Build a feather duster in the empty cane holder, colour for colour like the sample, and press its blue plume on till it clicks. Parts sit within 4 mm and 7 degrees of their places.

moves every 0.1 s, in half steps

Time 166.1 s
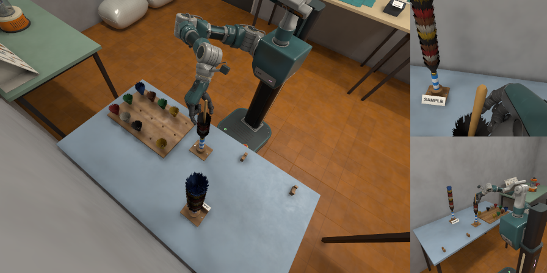C560 R508653359532589467422505438044t515506624i515587625m506544574r490540566l478539559e488630467

R449502540499506502500
R431524536499510502500
R422550522500514500500
R424564508499516502500
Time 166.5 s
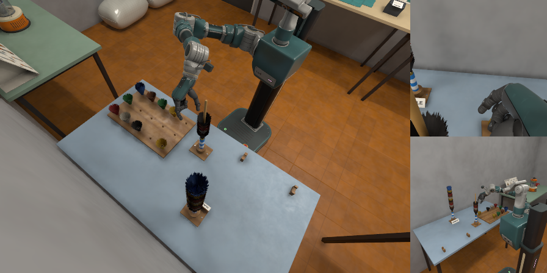C560 R493659366529589464417504444044t515506624i515587625m506544574r490540566l478539559e486634476

R429578496500516503500e492532515
R433580492500514503500
R435582489497514503500
R437586487497516503500
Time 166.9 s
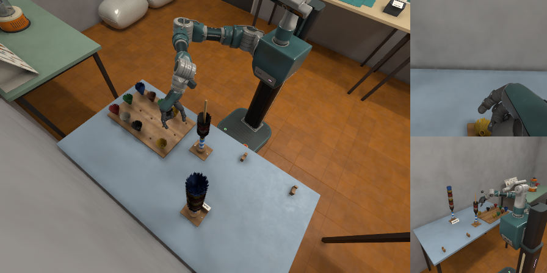C560 R480674364524589461412503452044t515506624i515587625m506544574r490540566l478539559e484641478

R441588485499516502500
R445588484500516503500
R448588484499514504500
R454584483497514503500
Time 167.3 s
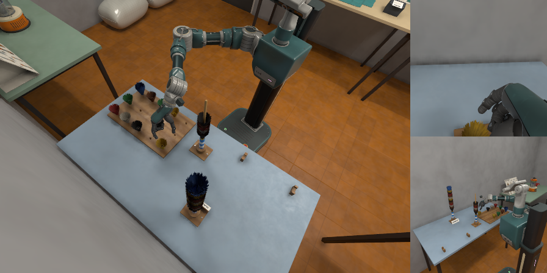C560 R466696361518589458407501463044t515506624i515587625m506544574r490540566l478539559e484650474

R465572488499512502500
R478554492499510502500
R490528496
hold
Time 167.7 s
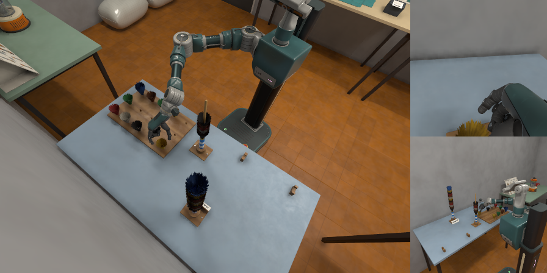C560 R461705359515589457405500468044t515506624i515587625m506544574r490540566l478539559e485656471

R503498500
hold
R503502500
R503512500
R503524500502500501500
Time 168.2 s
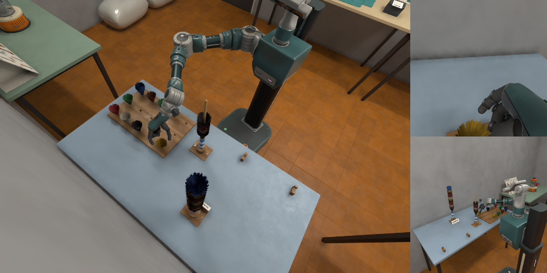C560 R461706359515589457405500468044t515506624i515587625m506544574r490540566l478539559e485656471

R503528500
R503526500
R503516500
hold
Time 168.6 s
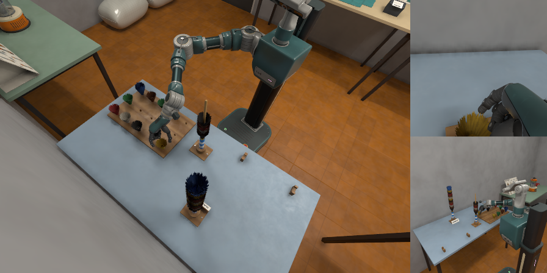C560 R461712359514589457405500468044t515506624i515587625m506544574r490540566l478539559e485659470

R503498500
Rt500503500i500497500
Rt500508500i500495500
Rt500510500i500495500
Rt500504500i500495500
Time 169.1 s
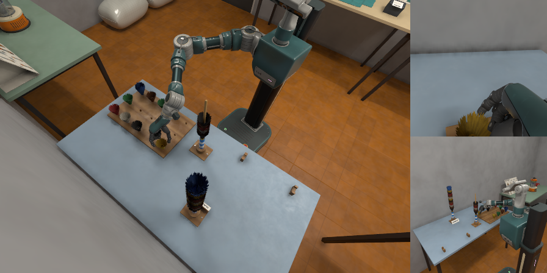C560 R461712359514589457405500468035t515513624i515582625m506544574r490540566l478539559e485659470

Rt500503500i500495500
Rt500502500i500495500
Ri500498500m500500499r500500499
Rm500500498r500500498l501500498
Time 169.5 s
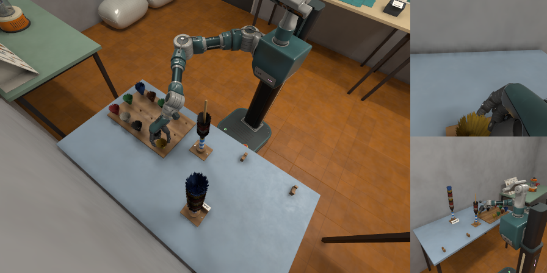C560 R461712359514589457405500468033t515514624i515580625m506544573r490540565l478539559e485659470

R502494501t500504500i500497500m500500497r500500497
R503476500i500496500m500500497l500500498
R507450501r499501498
R523424504500496500500e496460507
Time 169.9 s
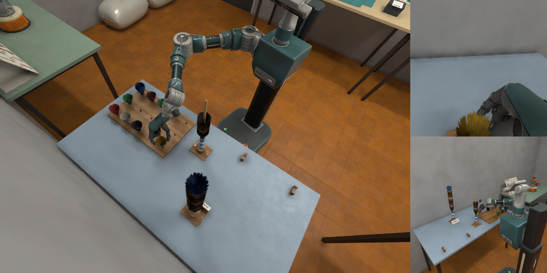C560 R462707359514589457405500468032t515514625i515579626m506544570r490540563l478539557e485657471

R537406509500490500500
R546394511500488500500
R547392510500488500500
R549392508500488500500
